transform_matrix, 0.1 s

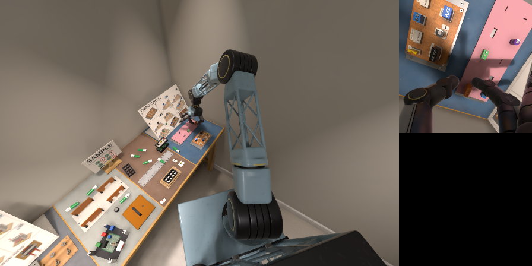R 812 8 84, 0 4 -100, 48 87 4, 24, tips 0 -25 176, 30 122 159, 0 22 178, -30 124 157. Base. Camera 14 184 924, 62 -17 -77, -26 -97 0
matrix: -0.875 0.485 0.005 0.812 0.484 0.874 0.040 0.008 0.015 0.037 -0.999 0.084; gripper: 0.024; thumb: 0.000 -0.025 0.176; index: 0.030 0.122 0.159; middle: 0.000 0.022 0.178; ring: -0.030 0.124 0.157
base: 0.000 0.000 0.000

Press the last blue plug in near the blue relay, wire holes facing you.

matrix: -0.995 0.099 -0.007 0.844 0.099 0.994 0.047 0.013 0.011 0.046 -0.999 0.084; gripper: 0.025; index: 0.030 0.126 0.156; middle: 0.000 0.023 0.178
